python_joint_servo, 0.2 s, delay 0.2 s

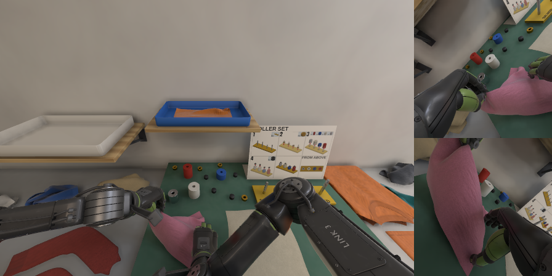R joints 75 5 -119 122 -159 103 -54, 340 25 24, 19 0 -98, 98 -1 19, 78, tips 14 -1 124, 21 92 125, 4 92 126, -12 92 121, -27 91 108. L joints 78 62 -88 139 45 -71 67, 392 169 142, 2 -1 -100, -96 27 -2, 0, tips 15 -53 119, 22 -58 126, 4 -56 125, -12 -50 122, -28 -52 109. Torso joints 469. Base. Head 0 32. Camera 111 2 612, 85 0 -52, 0 -100 0
right.servo_j([1.302, 0.089, -2.074, 2.123, -2.775, 1.799, -0.938])
right.gripper.move(0.078)
right.move_thumb(0.014, -0.001, 0.124)
right.move_index(0.021, 0.092, 0.125)
right.move_middle(0.004, 0.092, 0.126)
right.move_ring(-0.012, 0.092, 0.121)
right.move_little(-0.027, 0.091, 0.108)
left.servo_j([1.362, 1.090, -1.528, 2.420, 0.789, -1.245, 1.166])
left.gripper.move(0.000)
left.move_thumb(0.015, -0.053, 0.119)
left.move_index(0.022, -0.058, 0.126)
left.move_middle(0.004, -0.056, 0.125)
left.move_ring(-0.012, -0.050, 0.122)
left.move_little(-0.028, -0.052, 0.109)
torso.move(0.469)
base.move(0.000, 0.000, 0.000)
head.move(0.003, 0.550)

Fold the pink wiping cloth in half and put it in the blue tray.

right.servo_j([1.297, 0.091, -2.089, 2.137, -2.785, 1.812, -0.930])
right.gripper.move(0.081)
right.move_thumb(0.010, -0.004, 0.123)
right.move_ring(-0.012, 0.093, 0.121)
right.move_little(-0.028, 0.094, 0.107)
left.move_thumb(0.021, -0.079, 0.101)
left.move_index(0.019, -0.033, 0.114)
left.move_middle(0.005, -0.043, 0.119)
head.move(0.006, 0.551)
